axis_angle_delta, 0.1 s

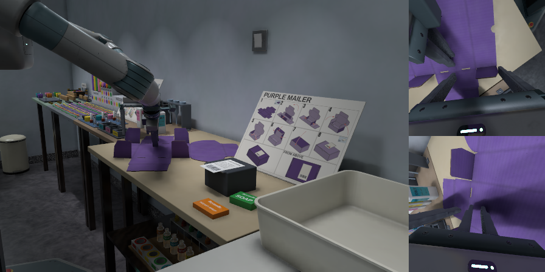R 574 172 23, 16 55 -82, -22 -79 -57, 23. L 513 243 57, 0 0 -100, -96 27 0, 128. Base. Camera 312 -1297 386, 31 92 -22, 95 -32 0

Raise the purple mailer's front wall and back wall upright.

right position: 0.0 0.1 -1.2; gripper: 2.4
left position: 2.3 -0.6 2.2; rotation: -0.35 -0.94 0.00 1.7
base: 0.0 0.0 0.0
